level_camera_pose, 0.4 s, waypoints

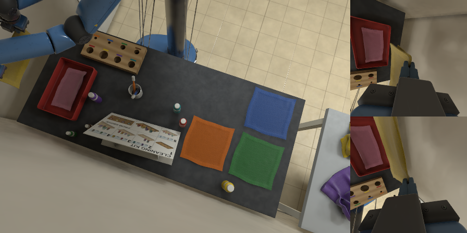R -656 773 509, -47 87 15, -83 -50 25, 4. L -716 773 319, -48 87 15, -83 -50 26, 5. Base. Camera 1188, 0 98 18, 100 0 0
R336693377453587515417450525004 L321693330452587515417450526005 B500500500

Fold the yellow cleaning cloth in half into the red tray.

R336693377453587515417450526000 L321693330453587515417450526000
